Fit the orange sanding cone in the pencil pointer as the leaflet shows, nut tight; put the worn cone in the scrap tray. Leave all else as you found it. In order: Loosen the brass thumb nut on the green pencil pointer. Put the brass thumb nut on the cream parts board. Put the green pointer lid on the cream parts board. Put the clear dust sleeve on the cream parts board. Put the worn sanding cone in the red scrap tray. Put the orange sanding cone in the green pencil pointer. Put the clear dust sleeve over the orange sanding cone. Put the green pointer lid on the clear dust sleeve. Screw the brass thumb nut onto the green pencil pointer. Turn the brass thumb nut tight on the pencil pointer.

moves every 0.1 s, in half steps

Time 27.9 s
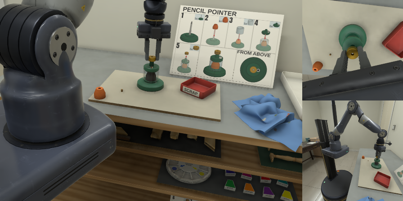C529 R504584483500600500596500528027e478474423

R499498498501390502500
R499498498501392502500
R499498498501392502500
R499498498501390502500
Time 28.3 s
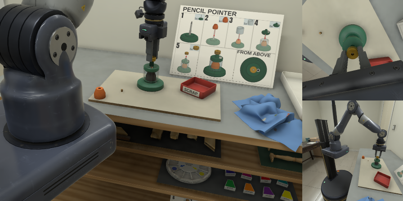C529 R504584483500600500545500589027e478473423

R499498498500388503500
R499498498498388501500
R499498498500392500500
R499498498501392502500
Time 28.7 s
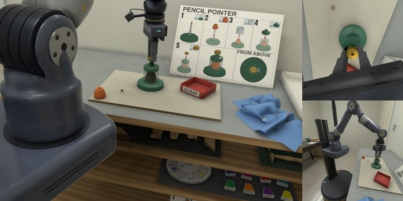C529 R504584483500600500464500593027e478473423

R499498498501390502500
R500498497500392500500
R499498498500392500500
R499498498501390502500
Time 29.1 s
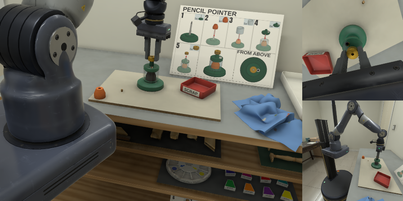C529 R504584483500600500407500537027e478473423

R499498498501388502500
R499498498501392502500
R499498498501390502500
R500498497501392502500
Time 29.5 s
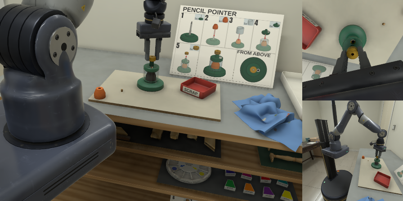C529 R504584483500600500406500466027e478473423

R500498497500390503500
R500498497498392501500
R499498498500390500500
R499498498501390502500
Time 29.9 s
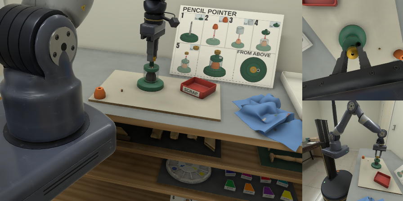C529 R504584483500600500471500404027e478473423

R499498498501390502500
R500498497500388500500
R500498497500390500500
R500498497500392500500
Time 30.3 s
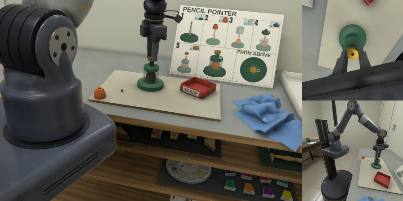C529 R504584483500600500551500414027e478473423

R500498497500414500500
R499498498500458500500
hold
hold
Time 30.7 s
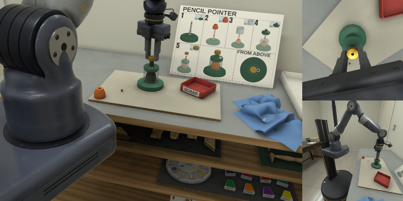C529 R504584483501600500580500440027e478473423

R500498497500500500511
hold
hold
hold
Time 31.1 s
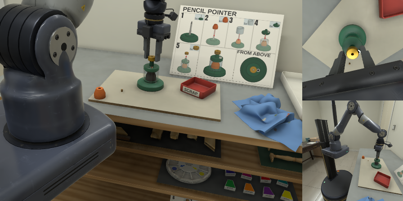C529 R504584483500600500580500440038e478473423

R500498500500508500500
R500498500500546500500
R499498498500586500500
R500498497500606500500
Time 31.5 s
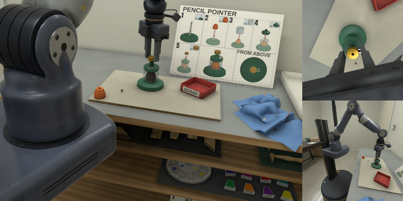C529 R504584483500600500556500417038e478473423

R500498497500610500500
R500498497500610500500
R500498497500608500500
R500498497499610498500
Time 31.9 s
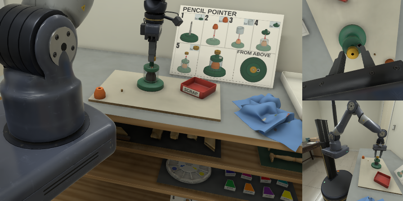C529 R504584483500600500477500403038e478473423

R499498498499610498500
R499500498500608500500
R500500497500610500500
R500498497500608500500
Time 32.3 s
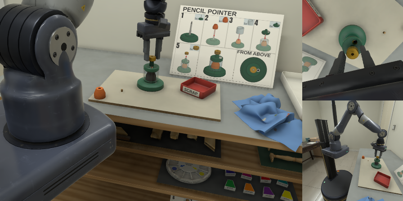C529 R504584483500600500413500451038e478473423

R500498500500610500500
R500498500499610498500
R500498497499610498500
R500498497500610500500
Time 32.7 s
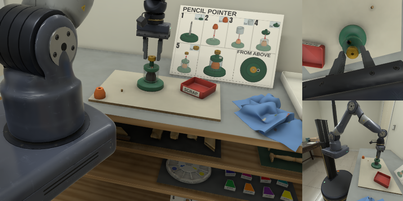C529 R504584483500600499405500531038e478474423

R500498497500610500500
R499498498500610500500
R499498498502608499500
R500498497499608498500
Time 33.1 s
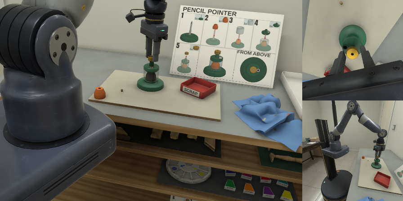C529 R504584483500600500460500591038e478473423

R500498497499608498500
R499500498500612500500
R499498498502612499500
R500498497500608500500
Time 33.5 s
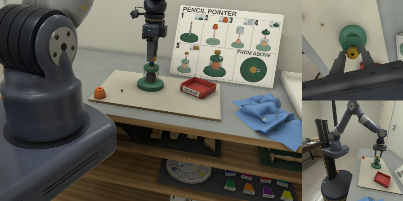C529 R504584483500600500540500592038e478473423

R500498497500608500500
R502500499499608498500
R499498498499608498500
R499498498500608500500
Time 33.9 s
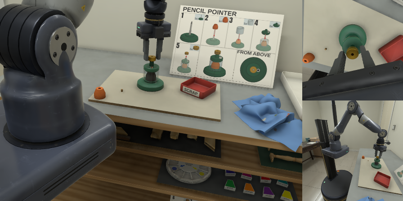C529 R504584483500600499594500534038e478474423

R500498497502602499500
R500498497502564499500
R499498498500522500500
hold
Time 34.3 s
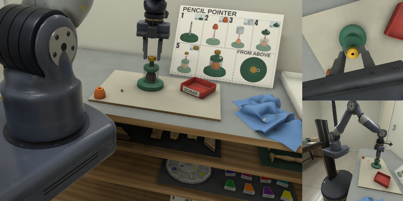C529 R504584483500600500599500485038e478473423

R500500497500500500463
hold
hold
hold
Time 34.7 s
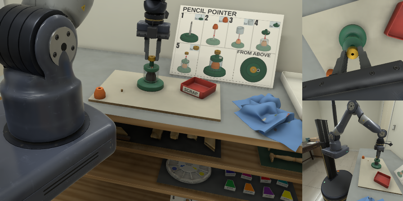C529 R504584483500600500599500485027e478473423

R499498498500492500500
R499498498500454500500
R499498498500412500500
R499496498500394500500
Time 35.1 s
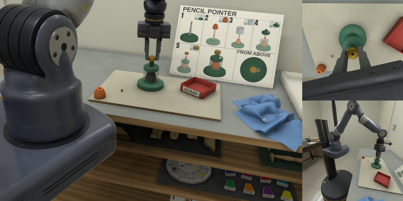C529 R504584483500600500598500519027e478473423

R499496498501392502500
R499496498501392502500
R499496498501390502500
R499496498501390502500
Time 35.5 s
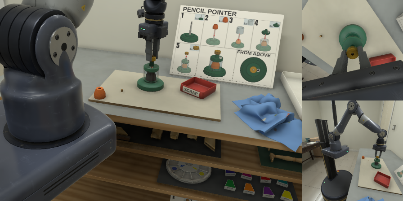C529 R504584483500600500562500579027e478473423

R499496498501390502500
R499496498501392502500
R499496498500390500500
R499496498500392500500
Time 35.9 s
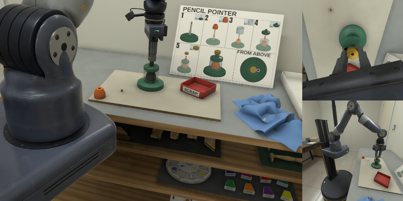C529 R504584483500600500483500598027e478473423

R499496498500392503500
R500496497500392503500
R500496497501392502500
R500496497502390499500
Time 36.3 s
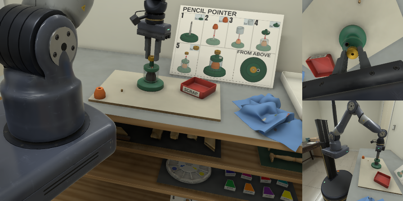C529 R504584483500600500411500546027e478473423

R499496498500390500500
R499494498501390502500
R499494498501392502500
R500494497501392502500
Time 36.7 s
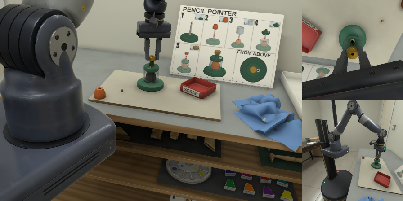C529 R504584483500600500403500475027e478473423

R500494497501392502500
R500494497501392502500
R499494498500392500500
R499494498500390500500
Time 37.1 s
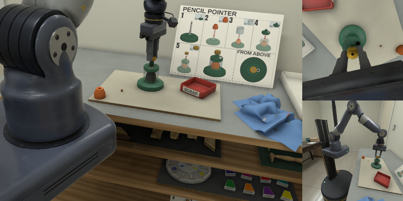C529 R504584483500600500462500408027e478473423

R500494497501390502500
R500494497501392502500
R500494497500390500500
R500494497500392500500
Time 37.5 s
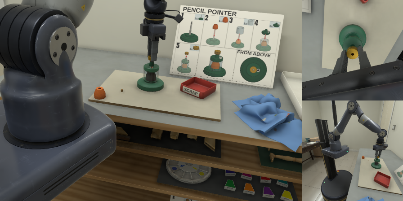C529 R504583483500600500542500409027e478473423

R499498498500396500500
R499500498500436500500
R500500497500478500500
R500498497
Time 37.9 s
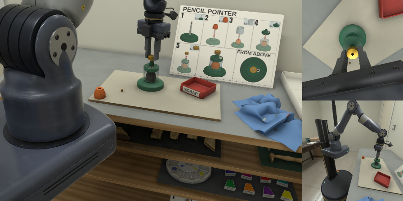C529 R504583483500600500580500440027e477473423

hold
R499496498
R499486498
R499474496
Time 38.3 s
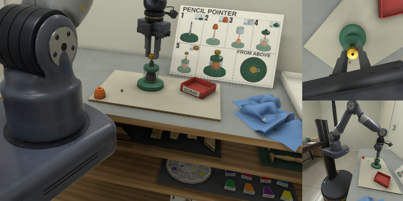C529 R504581483500600500580500440027e477473422

R491468484500506500500
R481468467500514500500
R465478444500518500500
R454492425498520501500
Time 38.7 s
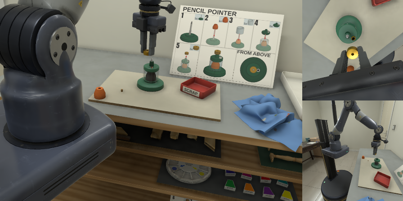C529 R500577476501600500575500433027e474466416

R452500423498520501500
R461508435500520500500
R469524451500518500500
R476540463500518500500
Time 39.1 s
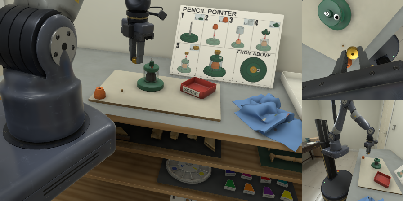C529 R491579462500600500564500423027e470460409

R488560479500518500500
R495576489500520500500
R499588496500520500500
R500588497500520500500
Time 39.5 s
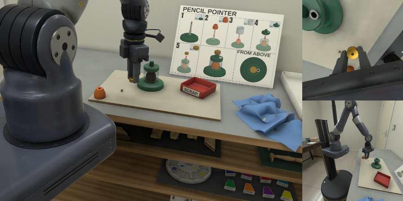C529 R489598460500600499550499414027e473467418

R500568497500516500500
R500546497500510500500
R499520498
R499504498502502499500
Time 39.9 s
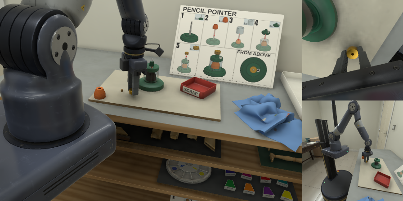C529 R489607460500600499545499411027e475474425

hold
R500498497
R500500497
R500510497
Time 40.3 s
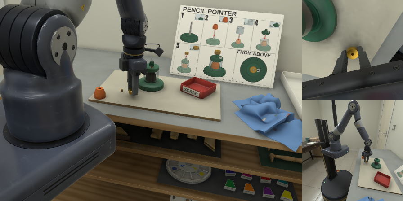C529 R489607460500600500544500410027e475474425

R500518497
R500514500501500502500
R500506500501500502516
hold
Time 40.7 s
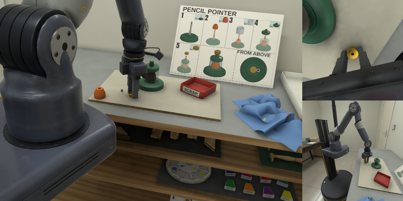C529 R489610460500600500544500410032e476476427

hold
hold
R500494497
R500472497500504500500
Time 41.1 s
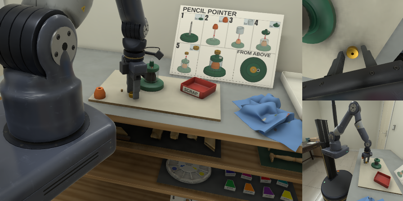C529 R489609460500600500544500410043e476476426

R500446500500506500500
R500422500500510500500
R500410500500512500500
R505416504500512500500
